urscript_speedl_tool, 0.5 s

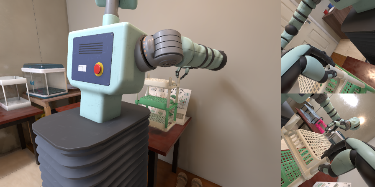R 265 108 929, -40 91 6, -90 -40 18, 10, tips 14 26 104, 21 49 105, 6 48 105. L -21 101 953, 3 99 -11, -55 11 83, 8, tips 12 -28 104, 21 -47 105, 4 -50 105. Base. Camera 1109, 0 24 97, 100 -2 0

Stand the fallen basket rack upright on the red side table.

speedl(in_tool([-0.001, 0.000, 0.000, 0.00, 0.00, 0.00]), a=5) # right
rq_move(255) # right
set_thumb([0.000, 0.000, 0.000]) # right
set_index([0.000, 0.000, 0.000]) # right
set_middle([0.000, 0.000, 0.000]) # right
speedl(in_tool([0.000, 0.000, 0.000, 0.00, 0.00, 0.00]), a=5) # left
rq_move(255) # left
set_thumb([0.000, 0.000, 0.000]) # left
set_index([0.000, 0.000, 0.000]) # left
set_middle([0.000, 0.000, 0.000]) # left
set_base([0.000, 0.024, 0.012])
